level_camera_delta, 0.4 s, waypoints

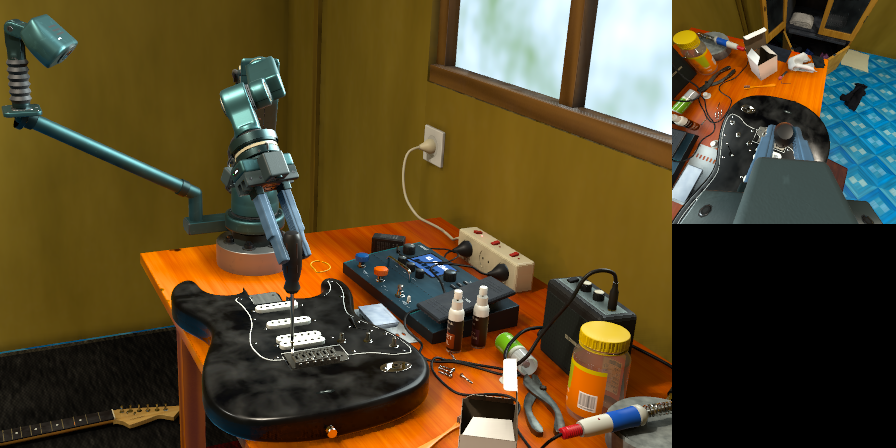R -46 434 1087, 37 77 -52, -82 1 -57, 23. Camera 1359, 1 34 94, 100 -3 0

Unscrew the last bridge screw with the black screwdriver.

R503499499501484502477
